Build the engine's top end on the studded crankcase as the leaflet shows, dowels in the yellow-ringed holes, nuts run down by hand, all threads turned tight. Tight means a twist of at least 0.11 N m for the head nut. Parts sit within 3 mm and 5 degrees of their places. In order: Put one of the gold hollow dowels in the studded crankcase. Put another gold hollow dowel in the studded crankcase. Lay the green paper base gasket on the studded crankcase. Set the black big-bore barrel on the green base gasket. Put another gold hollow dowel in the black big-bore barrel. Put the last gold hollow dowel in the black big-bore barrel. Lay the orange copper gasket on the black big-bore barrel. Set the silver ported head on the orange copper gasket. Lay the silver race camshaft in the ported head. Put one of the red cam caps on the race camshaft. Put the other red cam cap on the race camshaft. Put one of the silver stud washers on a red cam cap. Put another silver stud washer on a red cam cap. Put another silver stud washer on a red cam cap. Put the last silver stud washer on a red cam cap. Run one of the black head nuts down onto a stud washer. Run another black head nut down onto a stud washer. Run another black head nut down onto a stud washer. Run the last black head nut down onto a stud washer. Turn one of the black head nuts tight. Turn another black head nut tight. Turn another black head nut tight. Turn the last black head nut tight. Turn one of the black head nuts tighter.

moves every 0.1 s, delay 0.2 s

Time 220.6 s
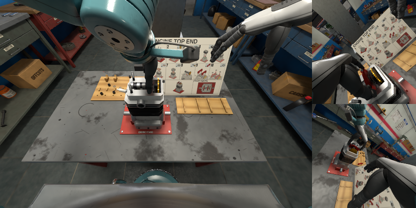C555 R556546312500600500413500550096t516488623i521605624m504606626e629527261 L497562312499600501499501400047t515495625i515410626m506456563e428490281 E500555

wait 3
Lt500490500i500509500
Lt500497500i500503500
Lt500501500i500499500
L500501500t500501500i500499500
Lt500501500i500498500
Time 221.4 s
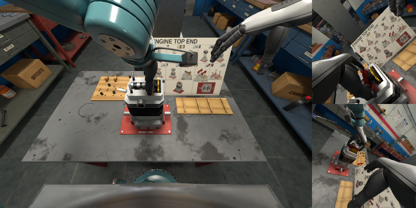C555 R556546312500600500413500550096t516488623i521605624m504606626e629527261 L497563312499600501499501400050t515497624i515409626m506456563e428490282 E500555

Lt500502500i500498500
Lt500507500i500494500m500500502
Lt500509500i500493500m500501506
Lt500506500i500495500m500502507
Lm500501507
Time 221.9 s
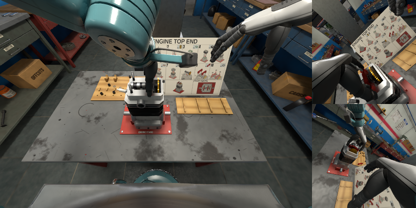C555 R556546312500600500413500550096t516488623i521605624m504606626e629527261 L497563312499600501499501400059t515503624i515403626m506456565e428490282 E500555

Lm500500506
hold
hold
hold
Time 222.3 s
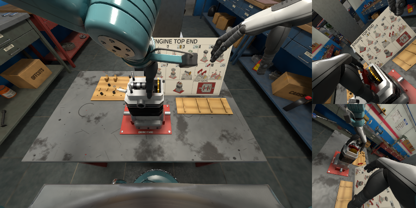C555 R556546312500600500413500550096t516488623i521605624m504606626e629527261 L497563312499600501499501400061t515505624i515401626m506457573e428490282 E500555

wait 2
L500499500
L500491500
L500483500
L500478500
L500478500
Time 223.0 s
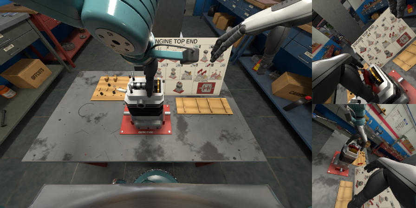C555 R556546312500600500413500550096t516488623i521605624m504606626e629527261 L497561312499600501499501400061t515505624i515401626m506457574e428490282 E500555

L500486500
L500495500
hold
hold
